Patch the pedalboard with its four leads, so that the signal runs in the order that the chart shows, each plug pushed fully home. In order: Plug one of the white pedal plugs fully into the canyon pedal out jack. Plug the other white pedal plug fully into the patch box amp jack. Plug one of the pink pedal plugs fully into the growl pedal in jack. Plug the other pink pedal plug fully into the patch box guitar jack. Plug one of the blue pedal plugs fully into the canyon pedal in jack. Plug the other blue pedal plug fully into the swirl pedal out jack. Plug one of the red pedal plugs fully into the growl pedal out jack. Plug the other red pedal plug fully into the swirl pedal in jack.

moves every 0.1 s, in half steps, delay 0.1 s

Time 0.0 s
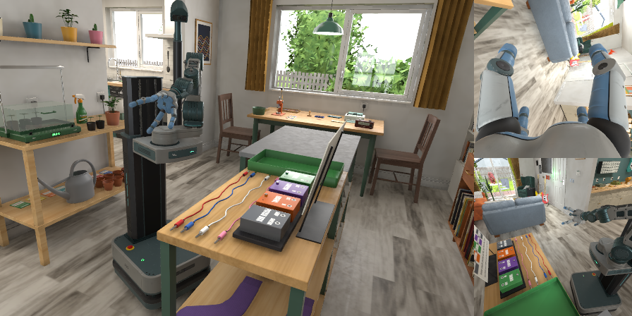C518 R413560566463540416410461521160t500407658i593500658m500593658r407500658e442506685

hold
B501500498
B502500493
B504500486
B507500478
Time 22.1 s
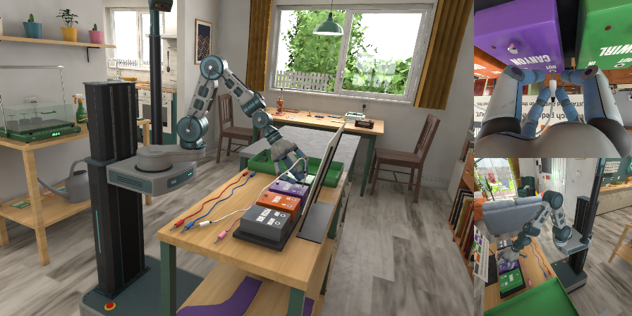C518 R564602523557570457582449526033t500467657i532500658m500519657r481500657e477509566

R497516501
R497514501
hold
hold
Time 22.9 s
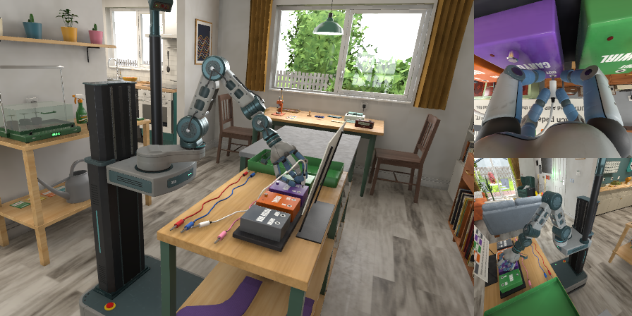C518 R564605523557570457582449526035t500469657i531500657m500523656r477500656e478509566

Rt500502501i499500500m500508499r492500499
Rt500502501m500506501r494500501
Rt500502501m500503501r497500501
Rt500500501
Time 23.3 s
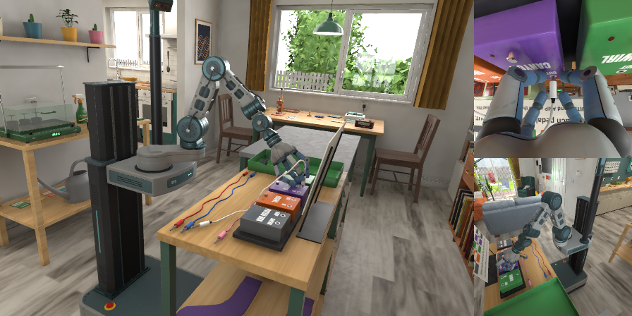C518 R564605523557570457582449526040t500471658i530500657m500530657r470500657e478509566

Rt500499500
Rt500498499
Rt500497498
Rt500498499
hold
R500498500502500501500t500501501
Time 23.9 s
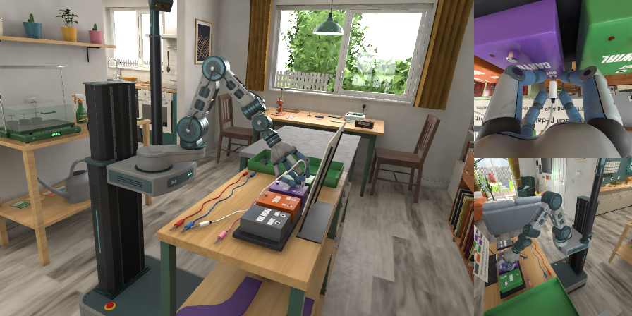C518 R564605523557570457582449526042t500469657i530500657m500530657r470500657e478509566

R506482497506500506500
R511464492508500511500
R512458491508500514500
R512460491509500512500
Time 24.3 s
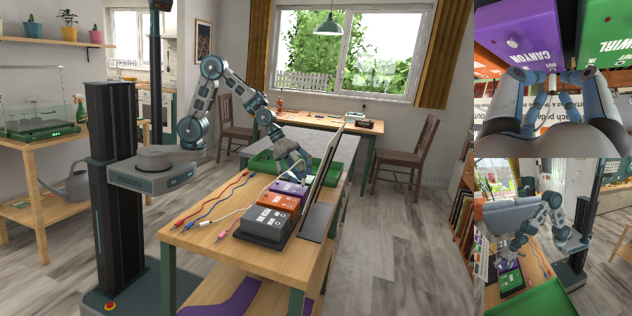C518 R566599522552576461585454524041t500470658i530500657m500530657r471500657e476508565

R507474492507500508500r499500501
R502490496i501500500
Rm500501501
hold
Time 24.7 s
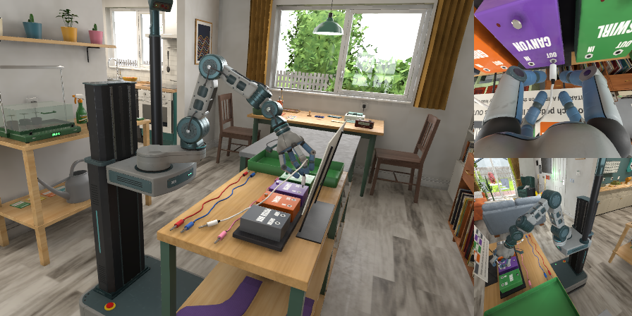C518 R567596521549579463587456522041t500470658i530500657m500530657r470500658e475508563

hold
hold
Rt500511502i493500501m500493501r507500501
Rt500510503
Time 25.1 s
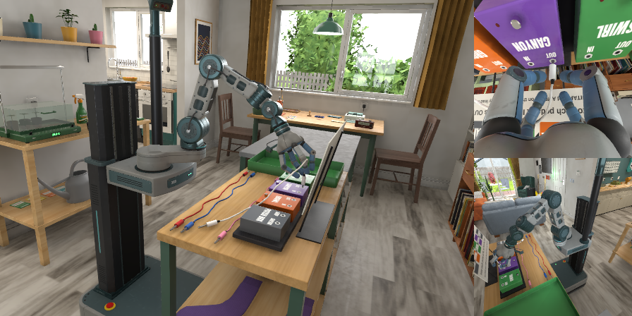C518 R567596521549579463587456523039t500472658i530500658m500530658r471500658e475508563

Rt500512501i493500501m500493501r507500501
Rt500513498i493500501m500493501r507500501
Ri493500500m500493500r507500500
Ri493500500m500493500r507500500
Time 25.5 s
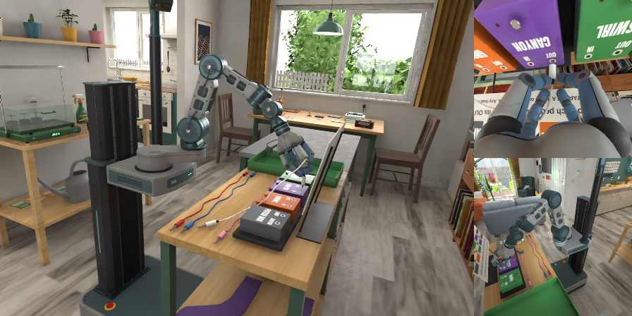C518 R567596521549579463587456523014t500488659i521500659m500521660r479500659e475508563

Rt500504499i492500500m500491499r509500499
Rt500505497i491500499m500491498r509500498
Rt500507496
Rt500507496
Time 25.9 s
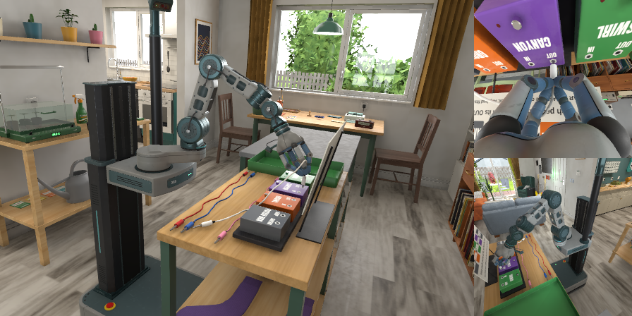C518 R566596521549579463587456522004t500490658i514500659m500513659r486500659e475508563

Rt500507496i495500498
Rt500502499i492500496
R500500500t500501500i489500495
R500504500t500500501i486500493
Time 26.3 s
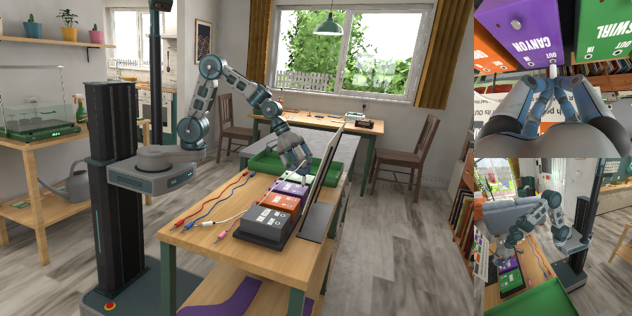C518 R566596521549579463587456523004t500490657i513500659m500513659r486500659e475508563

R497510501i484500492
R497518501i484500491
R498524499t500499500i484500491
R500530500i484500491
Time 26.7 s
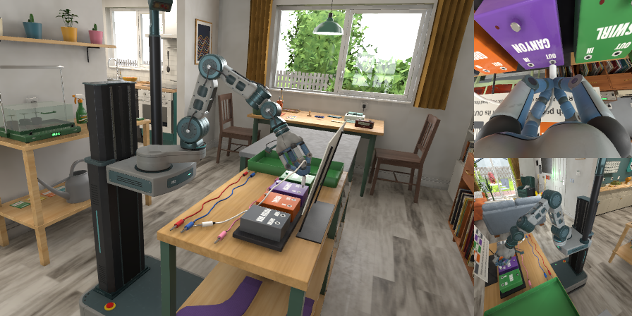C518 R566596521550578463587455523003t500492657i511500658m500513659r486500659e476508563

R500534500t500497500i484500491
R501538498t500496501
R499532497t500494502
R499528497
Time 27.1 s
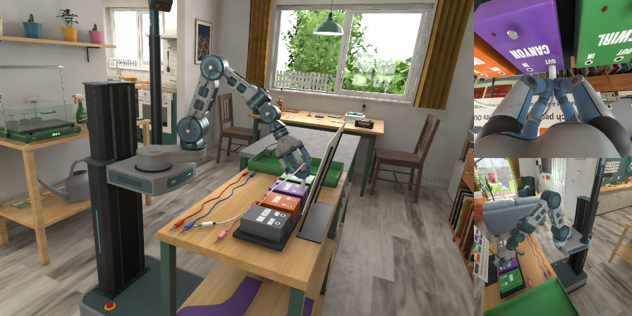C518 R566600521551578463586455523002t500492655i510500657m500513659r486500659e477509563

hold
hold
hold
R499512497t500497503i499500500
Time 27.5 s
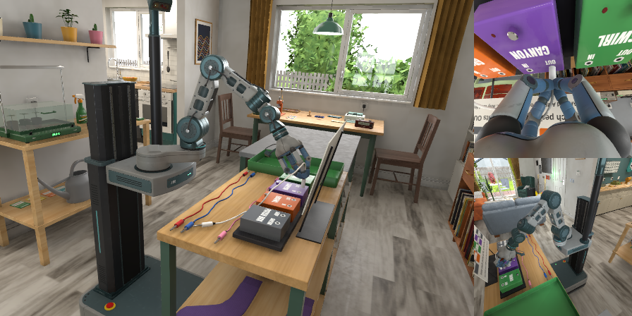C518 R566600521551578463586455523002t500493655i510500657m500513659r485500659e477509563

R499500497t500495505
R501496498t500496505
R501496498t500494506
R502498496t500492506i498500499
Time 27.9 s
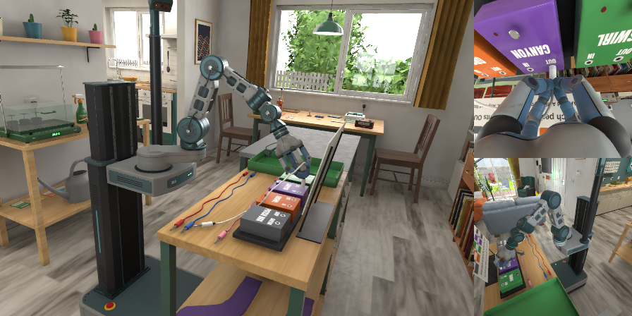C518 R566599521549579463587456522002t500492658i512500659m500513659r485500660e476508563

Rt500491504
Rt500490502
Rt500490499
R499502497t500490499
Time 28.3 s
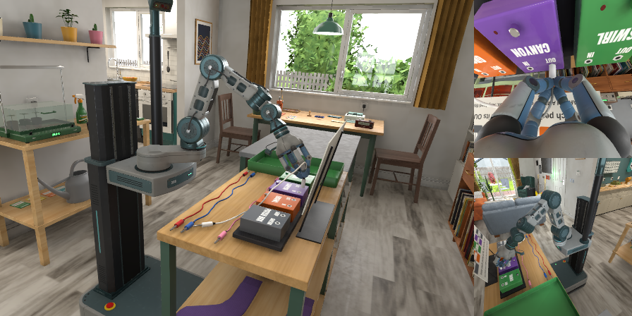C518 R566599521549579463587456522009t500485660i512500659m500512658r485500660e477508563

Rt500502497m500497499
Rt500507498
Rt500497499i509500499m500509499r494500497
Rt500489500i514500499m500516498r487500497
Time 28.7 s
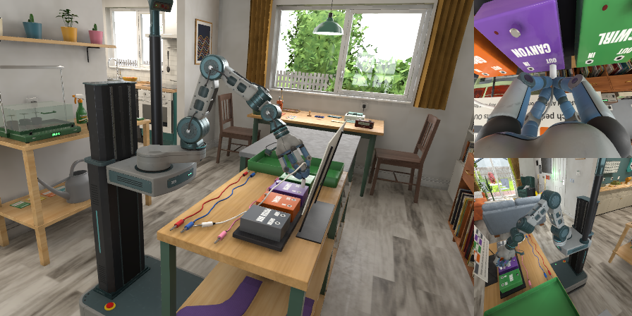C518 R566599521549579463587456523008t500486657i513500658m500513658r484500659e476508563

R497496501m500518498r486500496
R492486507m500509500r491500499
R484476512m500501501r498500501
R474460518r502500501
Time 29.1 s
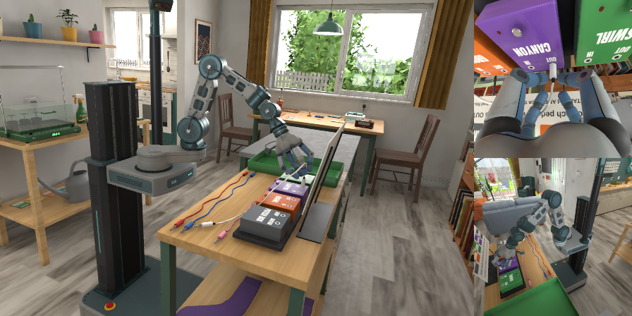C518 R564596522549579463587456523034t500475658i525500658m500528657r472500657e473507564

R460452519500498504500
R432456511503492515500e435488519
R413468496504486527500
R410480476505482532500
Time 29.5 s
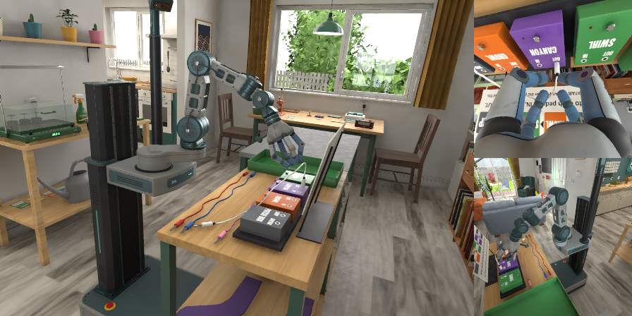C518 R551587525543584467589465527032t500475658i526500658m500526658r474500657e460505568

R418492462506482535500
R426498455506482535500
R434500455506482535500
R437502452506482535500
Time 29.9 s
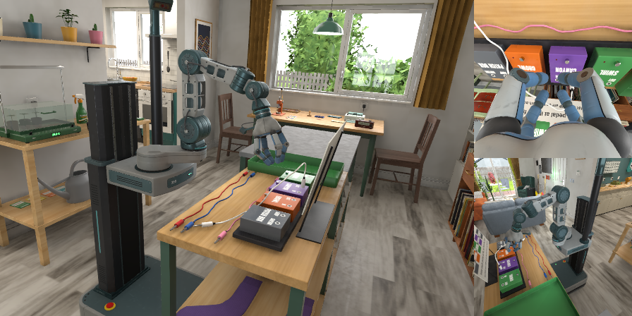C518 R534586517525593475591486539032t500475658i526500658m500526658r475500657e456505564

R442504452506482535500
R445506454504482534500
R447508455504482534500
R450508454504484534500
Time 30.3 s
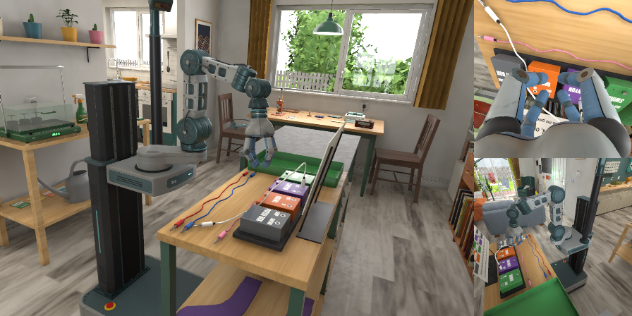C518 R521587507504598481586506551032t500475658i526500658m500526658r475500657e460505558

R452510454504484534500
R452512454504482534500
R455514453504482534500
R455516453503482536500
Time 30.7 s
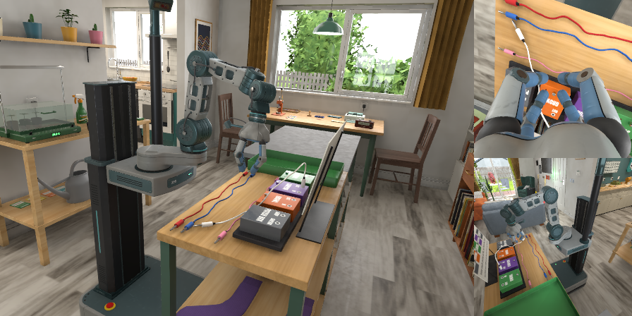C518 R510589497483597483574524562032t500475658i526500658m500526658r475500657e469506549

R455518453503482536500
R455520453504482534500
R454524450504482534500
R454528450503482536500
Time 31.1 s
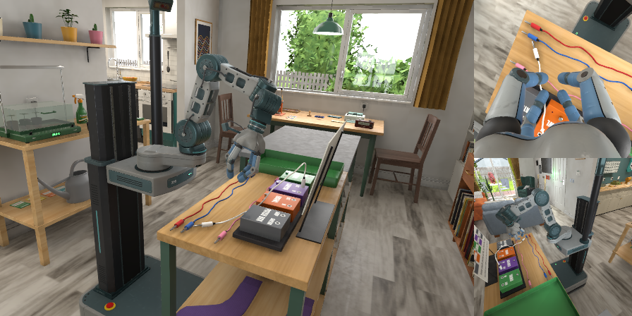C518 R500593487461591483557538573032t500475658i526500658m500526658r475500657e479509538

R454530450503482536500
R454536447504482534500
R452546446505482532500
R453560445503484531500
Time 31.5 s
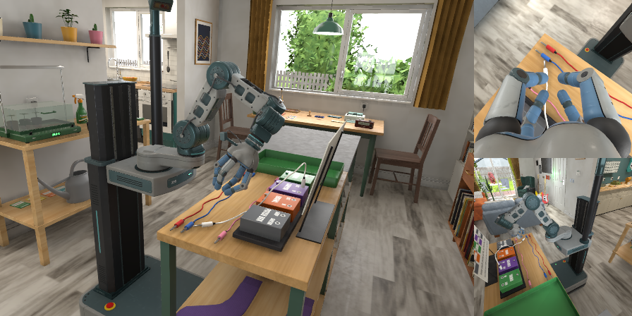C518 R489601476442579480536547581032t500475658i526500658m500526658r475500657e489516527

R458570452503486529500
R471572466500490516500
R483562481
R491534495
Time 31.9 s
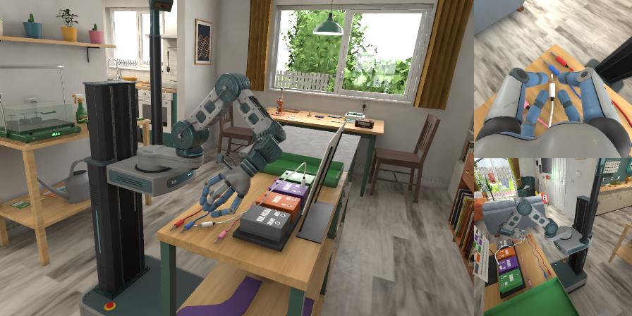C518 R482615468433570476523550583032t500475658i526500658m500526658r475500657e496524519

hold
hold
hold
R501510498500502500500
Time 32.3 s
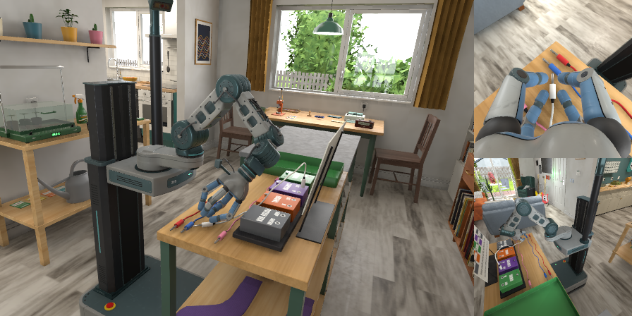C518 R481616468433571476523550583032t500475658i526500658m500526658r475500657e496524519

R501520498500504500500
R500526500
R500524500
R499520502
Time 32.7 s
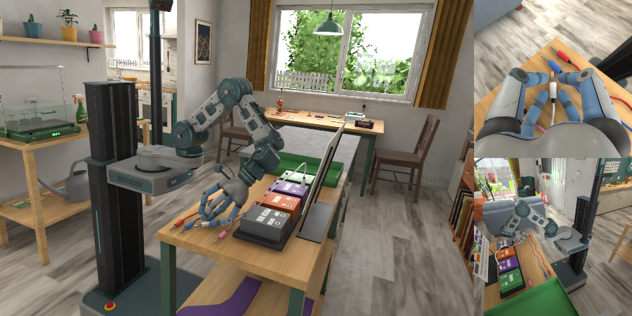C518 R481621468433570477525550583032t500475658i526500658m500526658r475500657e498526517

R500514500
R500510500
Rr498500501
Rm500504502r497500502
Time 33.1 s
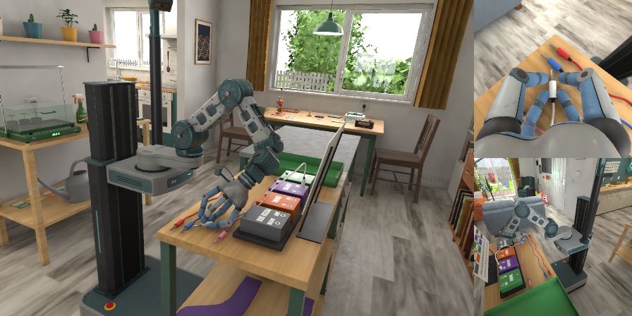C518 R481623468433571477525550583028t500475658i526500658m500522656r477500656e499527517

Rm500505502
Rt500493500i507500500m500493501r507500501
Rm500489497r515500493
Rr515500492
Rm500493497r512500492
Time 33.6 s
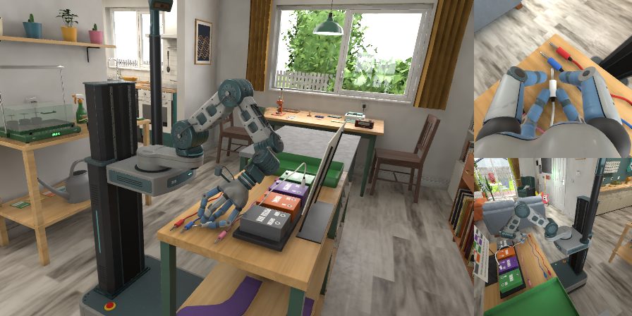C518 R482623468433571477525550583032t500469658i531500658m500519657r480500656e499527517

hold
Rm500494498r511500494
hold
hold
